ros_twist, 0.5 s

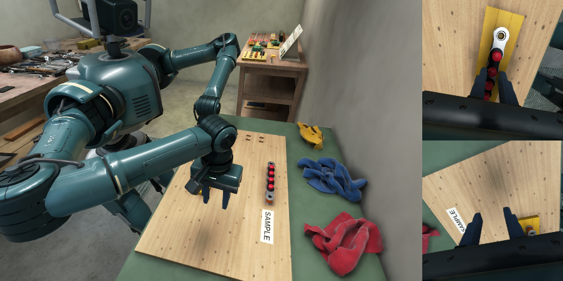R 423 -267 998, 1 1 -100, -99 10 0, 40. L 346 -53 939, 0 1 -100, -99 10 0, 22. Base. Camera 492 -609 1444, -19 78 -59, 97 24 1

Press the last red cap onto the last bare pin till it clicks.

right_twist: {linear: {x: 0.000, y: 0.000, z: 0.000}, angular: {x: 0.00, y: 0.00, z: 0.00}}
right_gripper: {position: 0.040}
left_twist: {linear: {x: 0.000, y: 0.000, z: 0.002}, angular: {x: 0.00, y: 0.00, z: 0.00}}
left_gripper: {position: 0.002}
cmd_vel: {linear: {x: 0.000, y: 0.000}, angular: {z: 0.000}}
